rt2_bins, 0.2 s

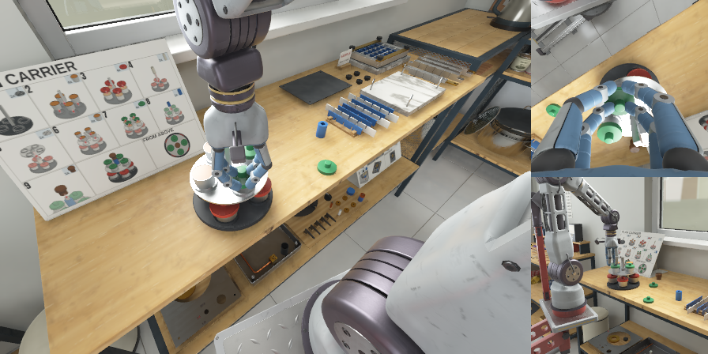R 585 85 148, 0 -1 -100, 25 97 -1, 6, tips 19 -11 147, 18 11 147, -18 14 148, -18 -15 148. Base. Camera 304 159 462, 62 -26 -74, -39 -92 0

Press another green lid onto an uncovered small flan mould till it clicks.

0 128 128 122 128 128 128 242 128 128 128 128 128 128 128 127 128 128 129 128 128 128 128
